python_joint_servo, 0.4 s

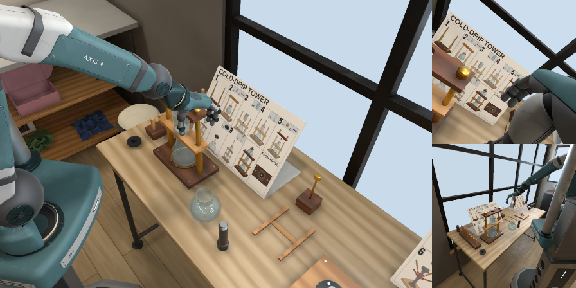R joints -48 3 129 10 7, 355 357 343, -4 6 -100, 73 68 1, 72, tips 15 3 124, 21 90 125, 4 90 125. Torso joints 677. Base. Camera 529 -365 993, -12 71 -70, 99 17 0
arm.servo_j([-0.839, 0.055, 2.250, 0.173, 0.117])
arm.gripper.move(0.072)
arm.move_thumb(0.015, 0.003, 0.124)
arm.move_index(0.021, 0.090, 0.125)
arm.move_middle(0.004, 0.090, 0.125)
torso.move(0.677)
base.move(0.000, 0.000, 0.000)

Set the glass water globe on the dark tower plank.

arm.servo_j([-0.733, 0.192, 2.394, -0.090, 0.010])
arm.move_index(0.021, 0.091, 0.125)
base.move(0.000, 0.000, -0.001)
